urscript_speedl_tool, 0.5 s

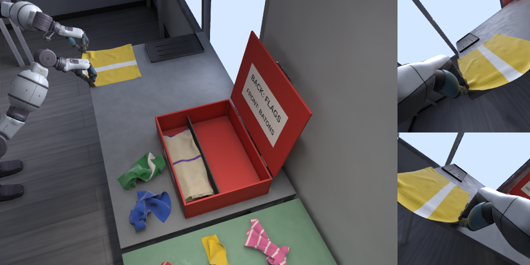R -558 1211 1316, 18 98 6, 93 -19 32, 0, tips 20 53 153, 31 64 155, 6 60 153. L -640 1212 1557, 16 98 6, -93 18 -32, 0, tips 20 -51 154, 31 -62 155, 5 -60 154. Base. Camera 1254, 0 78 63, 100 0 0

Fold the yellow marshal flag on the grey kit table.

speedl(in_tool([0.001, 0.075, -0.057, 0.14, 0.00, 0.00]), a=5) # right
rq_move(255) # right
set_thumb([0.000, 0.000, 0.000]) # right
set_index([0.000, 0.000, 0.000]) # right
set_middle([0.000, 0.000, 0.000]) # right
speedl(in_tool([-0.001, -0.074, -0.059, -0.14, 0.01, 0.00]), a=5) # left
rq_move(255) # left
set_thumb([0.000, 0.000, 0.000]) # left
set_index([0.000, 0.000, 0.000]) # left
set_middle([0.000, 0.000, 0.000]) # left
set_base([0.000, 0.000, 0.000])
